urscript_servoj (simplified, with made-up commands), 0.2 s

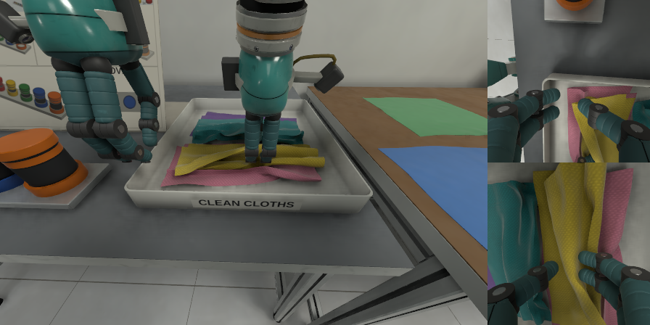R joints 87 37 -74 115 60 -91 -84, 425 -23 40, 26 0 -97, -97 2 -26, 22, tips 0 -21 145, 12 19 146, -12 19 146. L joints 92 60 -75 124 -90 85 82, 365 130 81, -8 1 -100, 100 -3 -8, 20, tips 0 19 145, 12 -18 147, -12 -18 147. Torso joints 447. Base. Head 0 40. Camera 190 0 197, 77 0 -64, 0 -100 0
right: servoj([1.5131, 0.6543, -1.2839, 2.0074, 1.0535, -1.5841, -1.4672])
right: rq_move(210)
right: set_thumb([0.000, -0.021, 0.145])
right: set_index([0.012, 0.019, 0.146])
right: set_middle([-0.012, 0.019, 0.146])
left: servoj([1.6027, 1.0413, -1.3067, 2.1597, -1.5674, 1.4760, 1.4385])
left: rq_move(214)
left: set_thumb([0.000, 0.019, 0.145])
left: set_index([0.012, -0.018, 0.147])
left: set_middle([-0.012, -0.018, 0.147])
set_torso([0.447])
set_base([0.000, 0.000, 0.0000])
set_head([0.0010, 0.6993])

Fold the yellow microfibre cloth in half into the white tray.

right: servoj([1.5124, 0.6521, -1.2764, 1.9855, 1.0800, -1.5789, -1.4882])
right: set_thumb([0.000, -0.020, 0.145])
right: set_index([0.012, 0.020, 0.146])
right: set_middle([-0.012, 0.018, 0.146])
left: set_thumb([0.000, 0.020, 0.146])
set_base([0.000, 0.000, -0.0001])
